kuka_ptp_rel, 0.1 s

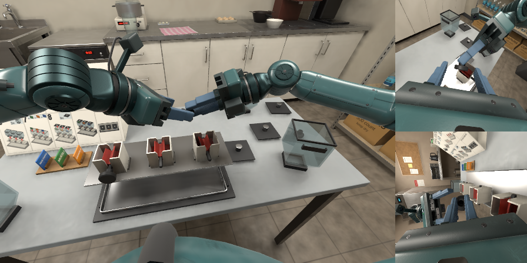R joints 80 59 -78 112 134 -39 24, 447 -64 252, 12 93 -35, 20 -37 -91, 17. L joints 91 39 -77 125 69 -52 35, 429 -28 270, 43 -70 -57, -86 -52 0, 62. Torso joints 309. Base. Camera 112 -15 484, 73 -13 -67, -18 -98 0

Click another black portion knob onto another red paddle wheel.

R: GRIP(13.0)
L: PTP_REL {A1 -0.84, A2 -1.14, A3 -0.60, A4 -0.83, A5 -1.61, A6 0.31, A7 0.42}
